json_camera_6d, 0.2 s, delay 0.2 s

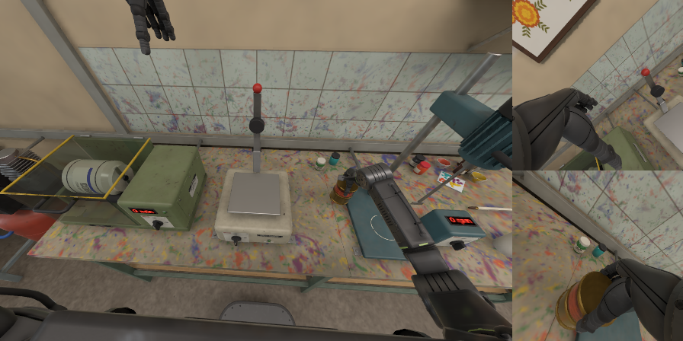R 365 61 698, 0 66 75, 31 -71 63, 75, tips 12 -4 105, 18 84 105, 3 83 105, -11 78 102, -23 79 90. L -176 -235 308, 0 66 75, -6 75 -66, 81, tips 13 10 103, 18 -89 104, 3 -90 105, -11 -90 102, -24 -88 86. Camera 690, 0 -66 -75
{"right": {"position": [0.365, 0.061, 0.698], "rotation": [-0.952, -0.229, 0.204, 0.306, -0.714, 0.629], "gripper": 0.075, "thumb": [0.012, -0.004, 0.105], "index": [0.018, 0.084, 0.105], "middle": [0.003, 0.083, 0.105], "ring": [-0.011, 0.078, 0.102], "little": [-0.023, 0.079, 0.090]}, "left": {"position": [-0.176, -0.235, 0.308], "rotation": [0.998, 0.043, -0.039, -0.058, 0.746, -0.663], "gripper": 0.081, "thumb": [0.013, 0.010, 0.103], "index": [0.018, -0.089, 0.104], "middle": [0.003, -0.090, 0.105], "ring": [-0.011, -0.090, 0.102], "little": [-0.024, -0.088, 0.086]}}

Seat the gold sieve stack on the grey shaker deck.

{"right": {"position": [0.365, 0.055, 0.691], "rotation": [-0.952, -0.228, 0.204, 0.306, -0.713, 0.631], "gripper": 0.060, "thumb": [0.012, 0.039, 0.103], "index": [0.017, 0.061, 0.108], "middle": [0.003, 0.063, 0.103], "ring": [-0.011, 0.073, 0.103], "little": [-0.023, 0.079, 0.091]}, "left": {"position": [-0.176, -0.236, 0.309], "rotation": [0.998, 0.043, -0.039, -0.058, 0.747, -0.663], "gripper": 0.081, "thumb": [0.013, 0.010, 0.103], "index": [0.018, -0.089, 0.104], "middle": [0.003, -0.090, 0.105], "ring": [-0.011, -0.090, 0.102], "little": [-0.024, -0.088, 0.086]}}
